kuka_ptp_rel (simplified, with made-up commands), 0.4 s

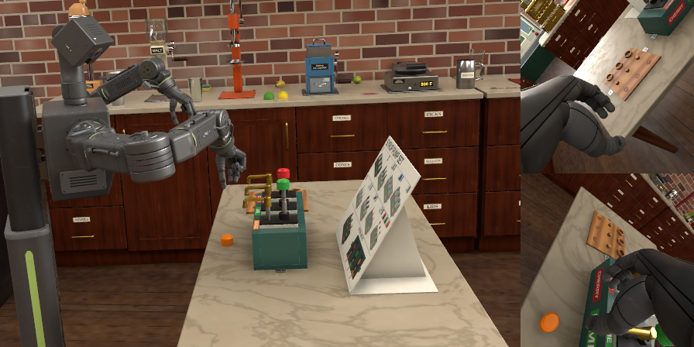R joints 103 75 -96 131 94 -55 4, 414 -187 973, 1 0 -100, 60 80 1, 47, tips 13 9 104, 20 69 105, 5 69 105, -8 34 55, -18 33 50. L joints 147 95 -119 125 101 -78 3, 391 332 1052, 1 0 -100, -85 52 -1, 33, tips 12 -17 105, 20 -62 105, 5 -62 105, -8 -34 55, -18 -33 50. Torso joints 649. Base. Camera 19 -1919 1448, 26 93 -25, 96 -28 -5

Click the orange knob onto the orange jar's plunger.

R: PTP_REL {A1 -8.48, A2 0.50, A3 -4.31, A4 0.80, A5 -11.05, A6 7.68, A7 1.43}
R: GRIP(46.9)
L: PTP_REL {A1 0.02, A2 0.03, A3 0.03, A4 0.06, A5 0.00, A6 -0.03, A7 0.03}
L: GRIP(32.3)
